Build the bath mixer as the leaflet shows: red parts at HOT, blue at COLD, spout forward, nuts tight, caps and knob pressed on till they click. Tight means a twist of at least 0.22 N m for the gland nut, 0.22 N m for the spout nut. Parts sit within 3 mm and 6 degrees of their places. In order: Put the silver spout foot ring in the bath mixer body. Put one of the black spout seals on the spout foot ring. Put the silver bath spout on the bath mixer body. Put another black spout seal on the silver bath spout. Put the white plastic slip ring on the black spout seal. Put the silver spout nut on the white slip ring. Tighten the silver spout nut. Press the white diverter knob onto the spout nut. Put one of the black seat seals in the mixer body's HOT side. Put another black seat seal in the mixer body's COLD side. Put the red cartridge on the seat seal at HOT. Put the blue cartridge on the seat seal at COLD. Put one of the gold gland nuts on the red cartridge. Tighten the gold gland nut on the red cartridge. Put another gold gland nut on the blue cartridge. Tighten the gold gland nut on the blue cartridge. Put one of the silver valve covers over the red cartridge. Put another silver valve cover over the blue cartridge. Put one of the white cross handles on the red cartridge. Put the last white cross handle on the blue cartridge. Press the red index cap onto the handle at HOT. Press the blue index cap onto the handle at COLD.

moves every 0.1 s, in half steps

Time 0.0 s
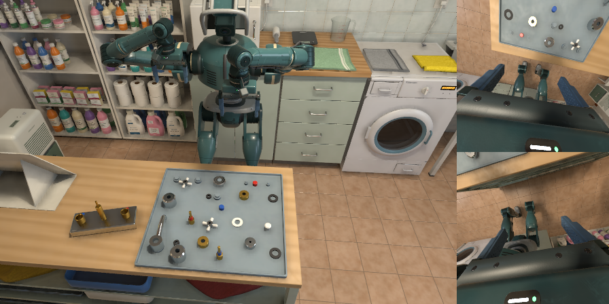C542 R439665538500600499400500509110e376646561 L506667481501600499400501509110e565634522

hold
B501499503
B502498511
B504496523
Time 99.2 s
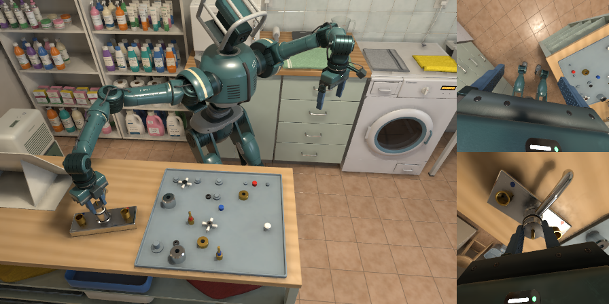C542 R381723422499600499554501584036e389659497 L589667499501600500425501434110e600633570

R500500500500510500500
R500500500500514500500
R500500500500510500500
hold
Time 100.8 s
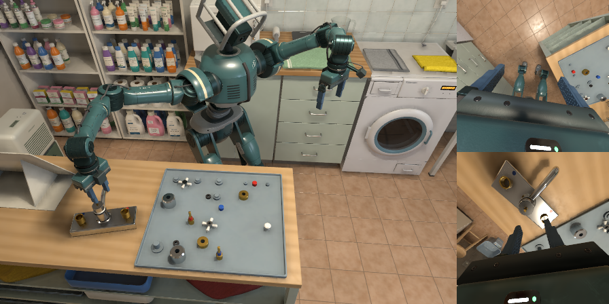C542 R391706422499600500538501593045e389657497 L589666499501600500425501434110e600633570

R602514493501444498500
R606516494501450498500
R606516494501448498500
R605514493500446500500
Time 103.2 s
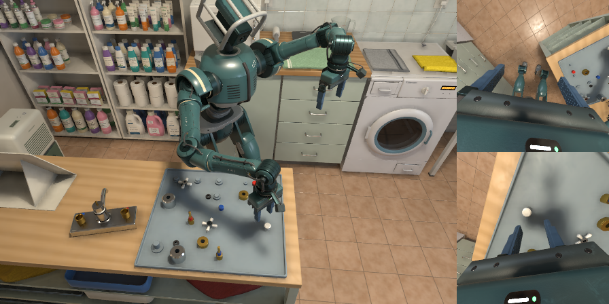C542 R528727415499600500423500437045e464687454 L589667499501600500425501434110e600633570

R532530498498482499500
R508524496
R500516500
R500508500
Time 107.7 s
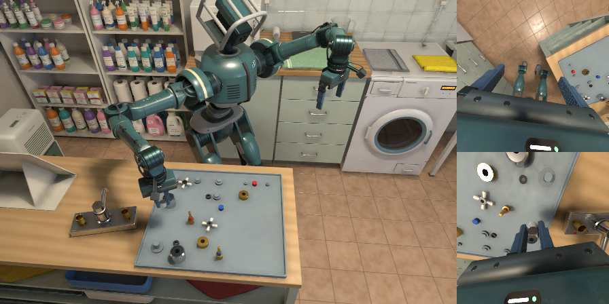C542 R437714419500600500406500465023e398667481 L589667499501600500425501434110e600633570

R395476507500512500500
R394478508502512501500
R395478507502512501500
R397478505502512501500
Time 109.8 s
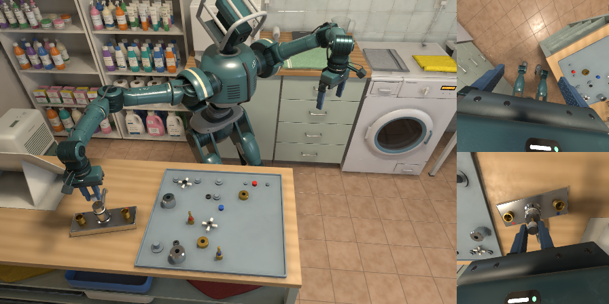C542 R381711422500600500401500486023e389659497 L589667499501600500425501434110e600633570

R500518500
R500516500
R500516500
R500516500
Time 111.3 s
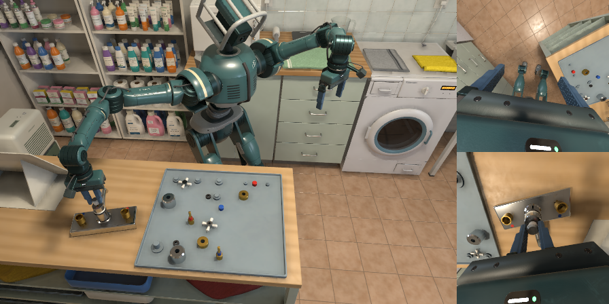C542 R381714422500600499401500486025e389659497 L589666499501600500425501434110e600633570

hold
hold
R502488501
R502466501
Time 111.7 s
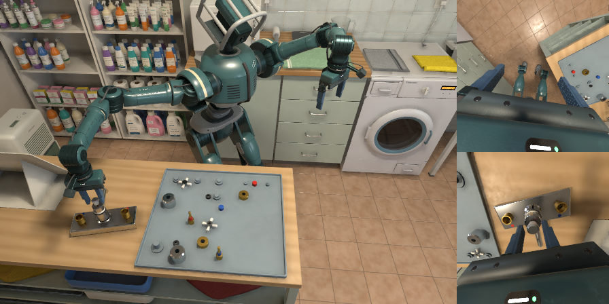C542 R381714422500600500401500486036e389659497 L589666499501600500425501434110e600633570

R521462493500498500500
R557480479500492500500
R584502467502488501500
R594518465502488501500
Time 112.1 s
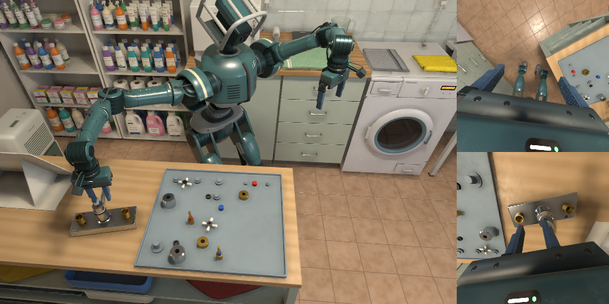C542 R392709418500600500402500481036e391660493 L589666499501600500425501434110e600633570

R594526465501488498500
R594528465498490499500
R593528466498490499500
R593526466500490500500
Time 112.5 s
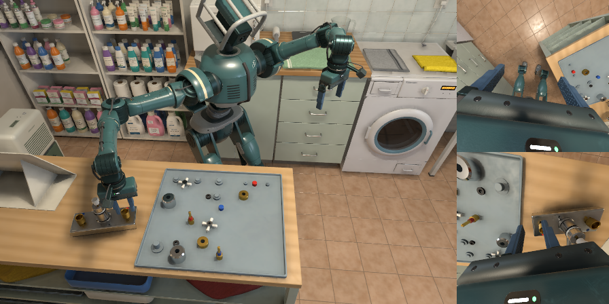C542 R410714412500600500403500474036e396665484 L589666499501600500425501434110e600633570

R594526465500490500500
R597528464500490500500
R594528465500488500500
R593528466500488500500
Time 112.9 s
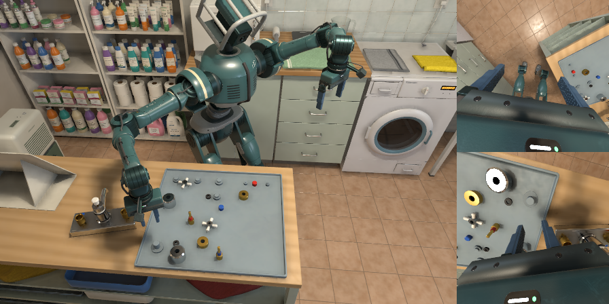C542 R434720403500600500406500466036e406674472 L589666499501600500425501434110e600633570

R586532468498490499500
R572538473498492499500
R549538480500494500500
R522532492
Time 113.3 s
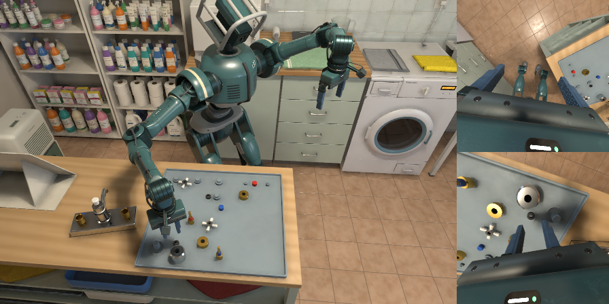C542 R449728398500600501408500460036e417682465 L589667499501600500425501434110e600633570

R506520499e500498500
R500510500
R500504500
R500504500
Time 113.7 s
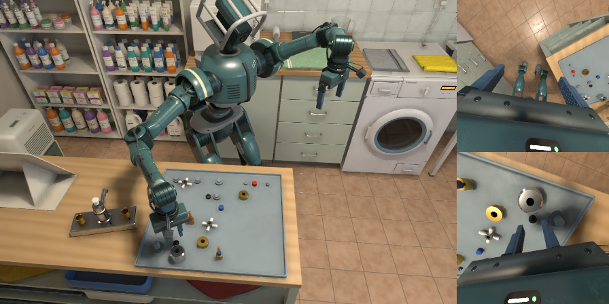C542 R450731397500600500409500459036e417682464 L589666499501600500425501434110e600633570

hold
hold
R500500500
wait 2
R499520507
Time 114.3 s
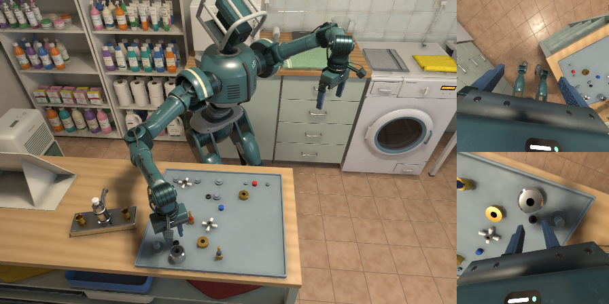C542 R450732397500600500409500459036e417682465 L589667499501600500425501434110e600633570

R499540512
R498550509
R498546503
R499536502
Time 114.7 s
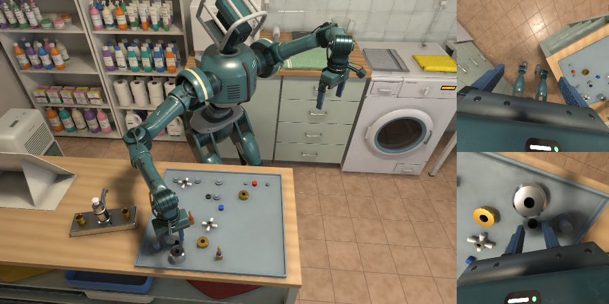C542 R450742399500600500409500459036e415683466 L589667499501600500425501434110e600633570

R500526500
hold
R500504500
hold
hold
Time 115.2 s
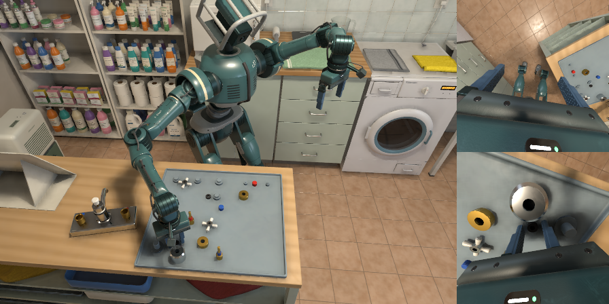C542 R450744399500600500409500459036e416684466 L589667499501600500425501434110e600633570

R500498500500500500482
hold
R500500500
hold
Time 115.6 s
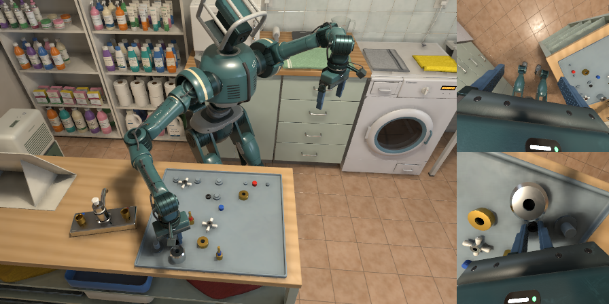C542 R450744399500600500409500459021e416684466 L589667499501600500425501434110e600633570

R500496500
R500476500
R500452500
R496426502
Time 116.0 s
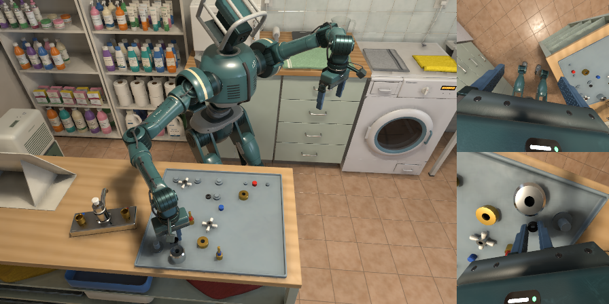C542 R450737399500600500409500459021e415683466 L589667499501600500425501434110e600633570

R487414507500502500500
R457438522500508500500
R428470540500516500500
R412486548500516500500
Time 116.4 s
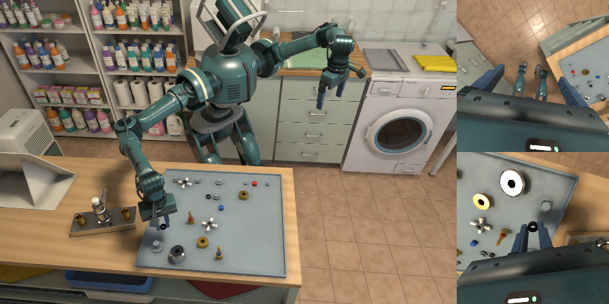C542 R438725405500600500406500467021e407676471 L589667499501600500425501434110e600633570

R409490551500514500500
R409492551501514498500e445442566
R409490551501514498500e456450562
R408490550500514500500
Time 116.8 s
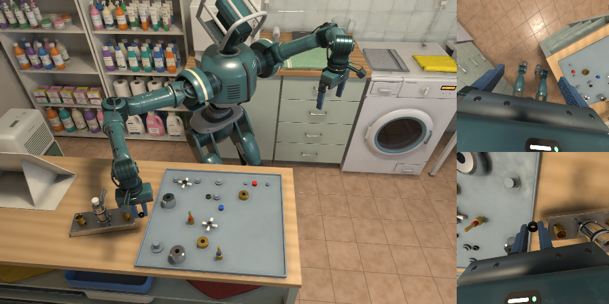C542 R418723416500600499403500477021e395663485 L589667499501600500425501434110e600633570

R410492549502514501500
R420502544502514501500
R433514537500512500500
R458522521
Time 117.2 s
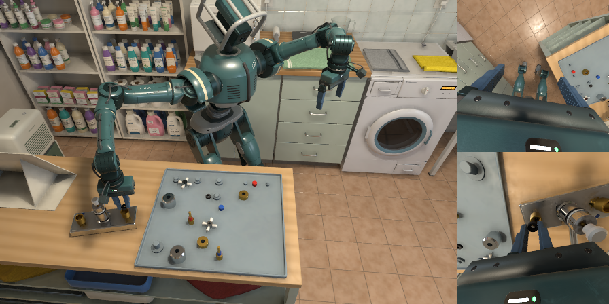C542 R402725425500600499401500486021e390656497 L589666499501600500425501434110e600633570

R484522508
R497516500
R500508500
R500504500
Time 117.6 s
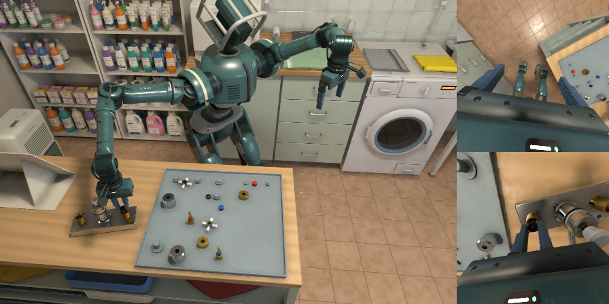C542 R401728425500600499401500486021e389656497 L589667499501600500425501434110e600633570

hold
R500502500
hold
hold
hold
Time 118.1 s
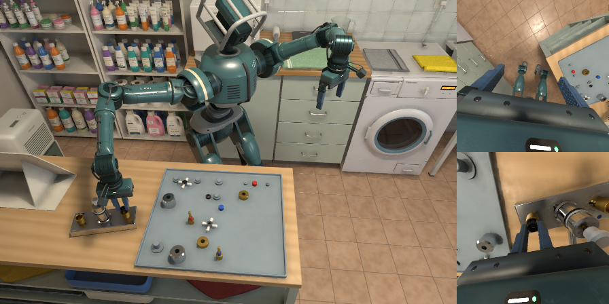C542 R401728425500600499401500486021e389656497 L589667499501600500425501434110e600633570

R500510500
R500520500501500498500
R501520498
R501514498
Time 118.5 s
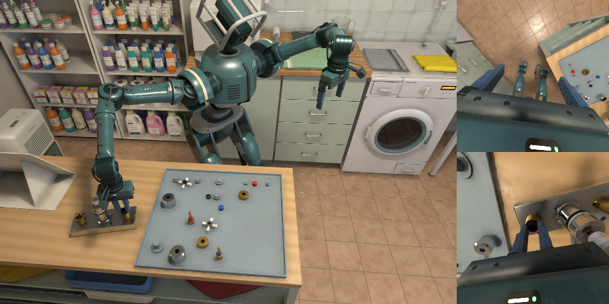C542 R401731425500600500401500486021e390657496 L589667499501600500425501434110e600633570

R500508500
hold
hold
R500502500502500501516
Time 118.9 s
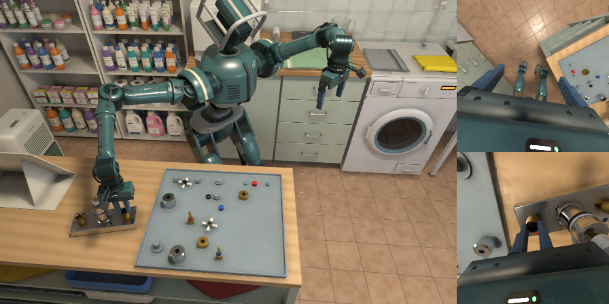C542 R401732425500600500401500486021e390657496 L589667499501600500425501434110e600633570

hold
hold
hold
R502498501
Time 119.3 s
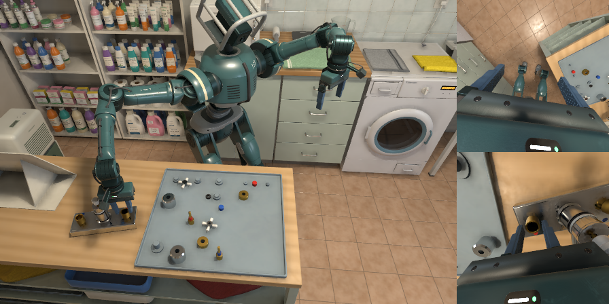C542 R401732425500600501401500486037e390657496 L589667499501600500425501434110e600633570

R510482503498496499500
R522466507498492499500
R550468517500480500500
R579482526502470501500
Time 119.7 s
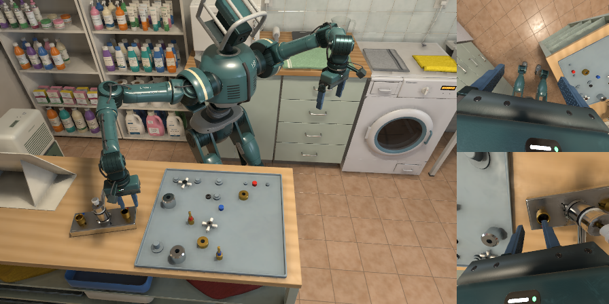C542 R409726427500600500403500475037e389655498 L589666499501600500425501434110e600633570

R591492530500466500500
R594496533500464500500
R594498533501464498500
R595500531501464498500e505518481
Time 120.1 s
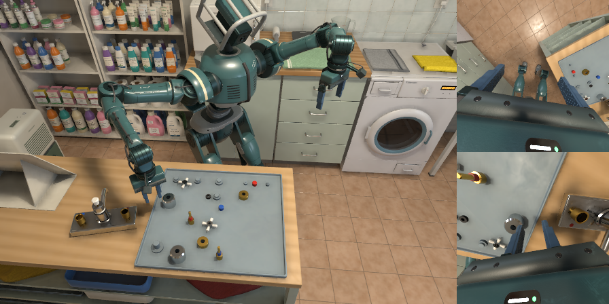C542 R430726435500600500413500450037e390655497 L589667499501600500425501434110e600633570

R593500530500464500500
R593498530500464500500
R595498531501464498500
R593500530501464498500
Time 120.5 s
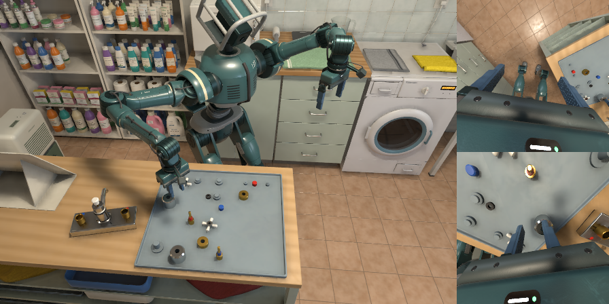C542 R451725441500600500430500428037e392660490 L589666499501600500425501434110e600633570

R593500530501464498500
R591500530500464500500
R587506528500464500500
R577516525501468498500
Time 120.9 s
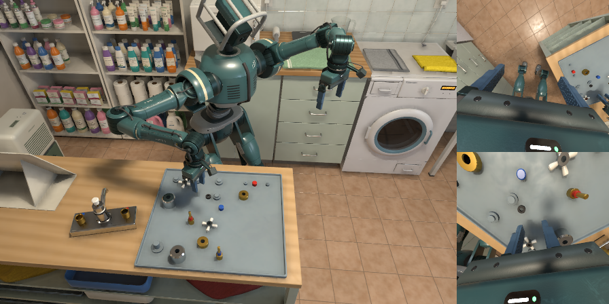C542 R470726448500600500452500412037e400669479 L589666499501600500425501434110e600633570

R549524515501480498500
R522526507
R506518502
R500510500
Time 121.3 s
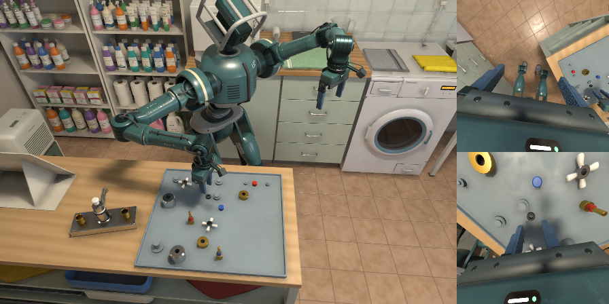C542 R475731450500600500457500410037e404674474 L589666499501600500425501434110e600633570

hold
R500502500
hold
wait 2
R502516504500488500500
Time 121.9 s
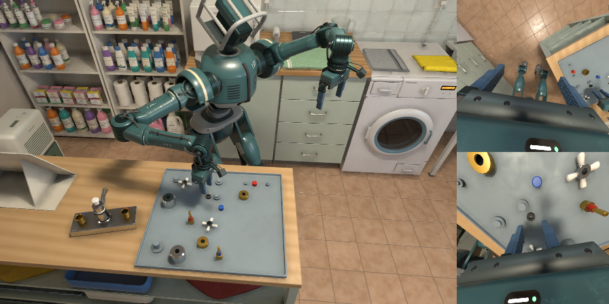C542 R475731450500600500458500409037e404674474 L589667499501600500425501434110e600633570

R505534507498478499500
R503546505500484500500
R503550502
R502544501
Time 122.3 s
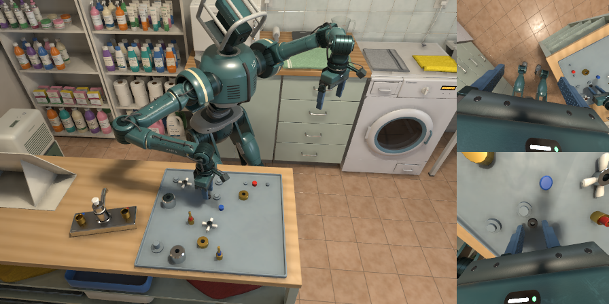C542 R476742451500600501467500406037e405676473 L589667499501600500425501434110e600633570

R500528500
R500512500
R500504500
hold
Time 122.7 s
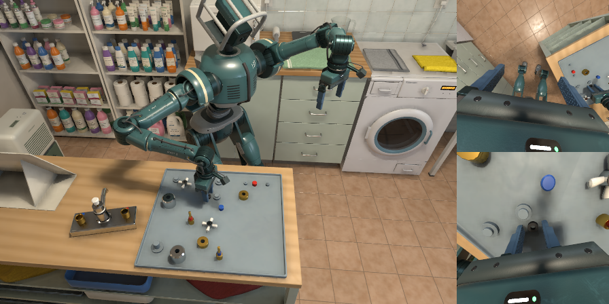C542 R476744451500600500467500406037e405677473 L589667499501600500425501434110e600633570

hold
R500500500498500499481
hold
hold
hold
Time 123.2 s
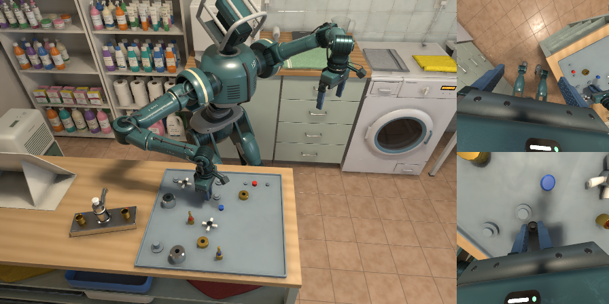C542 R476744451501600500467500406020e405676473 L589666499501600500425501434110e600633570

R500496500
R496476499
R488454496500502500500
R460446489502510501500
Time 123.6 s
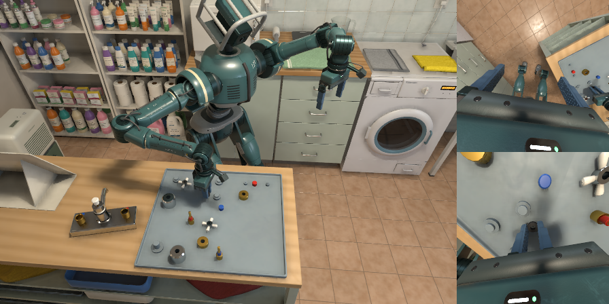C542 R474739450501600499466500406020e403674474 L589667499501600500425501434110e600633570

R430448483502520501500
R412454476500524500500
R404460473500526500500e457446565
R403466475500526500500
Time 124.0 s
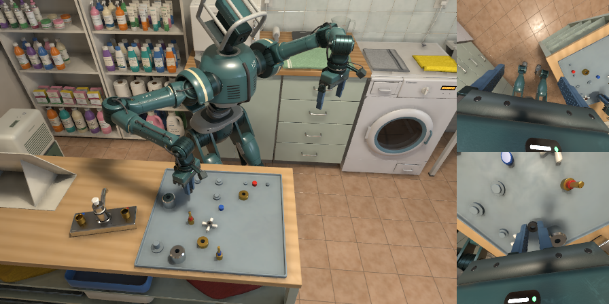C542 R456729445500600500451500413020e394662486 L589666499501600500425501434110e600633570

R403466475500526500500
R403466475500526500500
R401466473500526500500
R401466473502526501500
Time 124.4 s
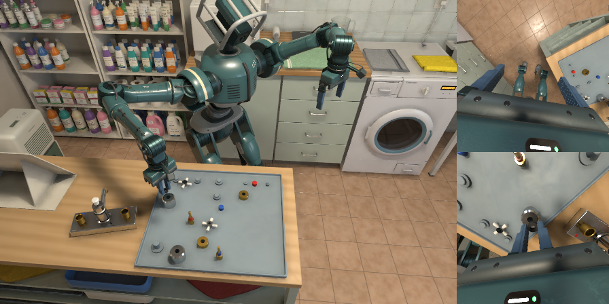C542 R435721439501600500435500424020e389654498 L589667499501600500425501434110e600633570

R403464472500524503500
R401464473499524502500
R403466475500526500500
R403466475500524500500
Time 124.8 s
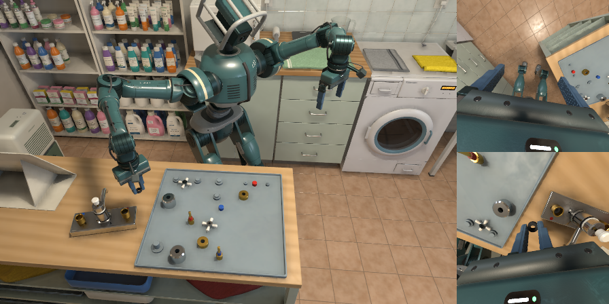C542 R416714434501600500423500436020e388651504 L589667499501600500425501434110e600633570

R403466472499522502500e499504502
R409470474499526502500
R413478478502528501500
R407484476502526501500
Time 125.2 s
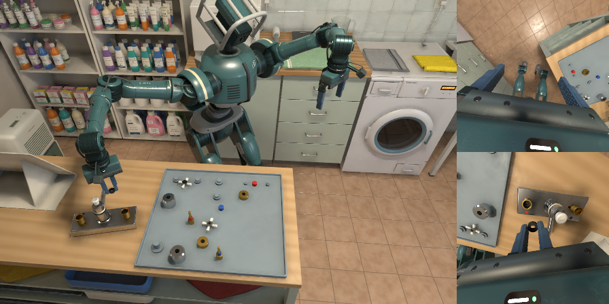C542 R395708429501600500412501452020e388652503 L589667499501600500425501434110e600633570

R401490471499522502500
R398494471499522502500
R403504472499524502500
R420536478499526502500
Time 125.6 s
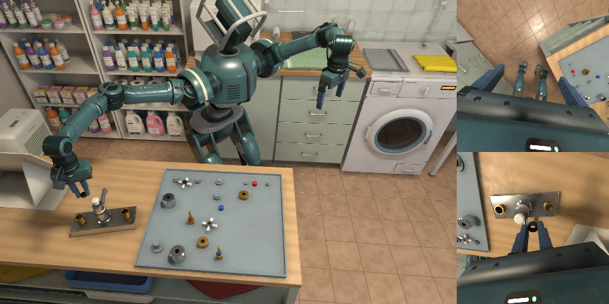C542 R374705423501600500405501469020e391656494 L589666499501600500425501434110e600633570

R442570483500524503500
R464584487500518503500
R479580491499512502500
R490558497499506502500
